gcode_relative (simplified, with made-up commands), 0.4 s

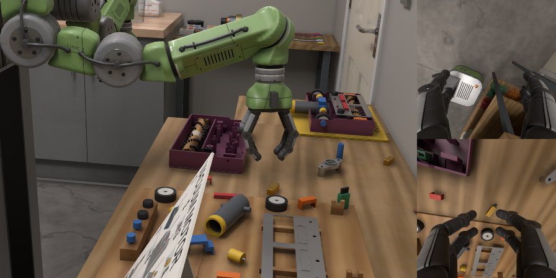R 558 -142 88, 5 -10 -99, 98 20 3, 34, tips 18 -25 146, 18 25 147, -18 25 147, -18 -25 146. L 91 529 57, 0 0 -100, 92 39 0, 126, tips 18 74 147, 18 -74 147, -18 -74 147, -18 74 147. Base. Camera 518 -1261 524, -7 93 -35, 99 9 4

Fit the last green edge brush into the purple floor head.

T1 G91 G1 X103.5 Y-59.4 Z-0.6 A-5.5 B-0.3 C11.6 S34.2
